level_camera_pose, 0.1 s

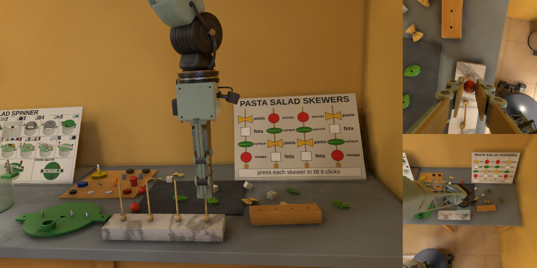R -9 281 739, 0 100 0, -14 -1 -99, 25. Base. Camera 404, -1 21 98, 100 6 0
R498570435500600500486499401025 B500500500

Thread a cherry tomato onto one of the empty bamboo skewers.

R498577435500600500486500401000
